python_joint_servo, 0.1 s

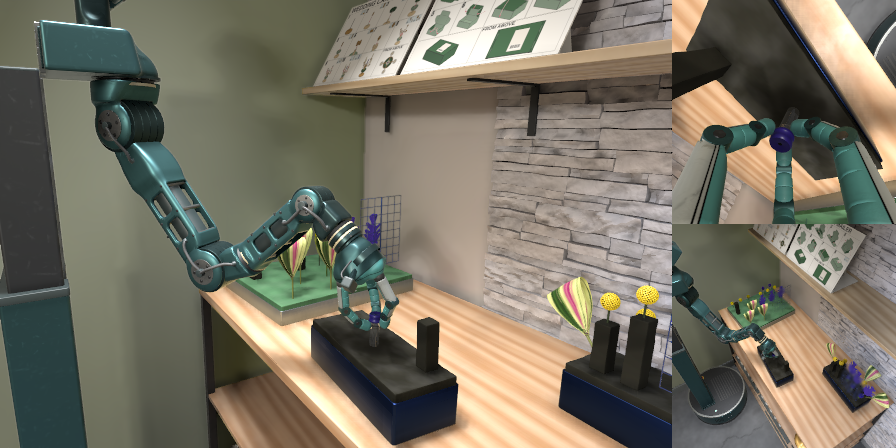R joints 54 29 102 -6 -81 -155, 409 -422 139, 28 -8 -96, -23 96 -15, 21, tips 0 -20 152, 15 9 152, -17 10 152. Torso joints 711. Base. Camera -81 -1057 489, 52 83 -21, 85 -53 1
arm.servo_j([0.936, 0.508, 1.775, -0.109, -1.411, -2.699])
arm.gripper.move(0.021)
arm.move_thumb(0.000, -0.020, 0.152)
arm.move_index(0.015, 0.009, 0.152)
arm.move_middle(-0.017, 0.010, 0.152)
torso.move(0.711)
base.move(0.000, 0.000, 0.000)

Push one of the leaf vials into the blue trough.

arm.servo_j([0.935, 0.518, 1.785, -0.109, -1.432, -2.702])
arm.gripper.move(0.024)
arm.move_thumb(0.000, -0.022, 0.152)
arm.move_index(0.016, 0.010, 0.152)
arm.move_middle(-0.018, 0.011, 0.152)
